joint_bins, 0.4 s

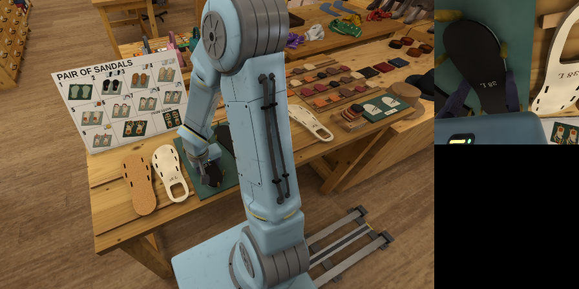R joints 6 26 15 139 -28 20 20, 394 35 12, 1 0 -100, -6 100 0, 64. Torso joints 514. Base. Camera 9 151 625, 58 -28 -77, -43 -90 0

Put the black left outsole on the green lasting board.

128 128 128 128 128 128 128 255 128 128 128 128
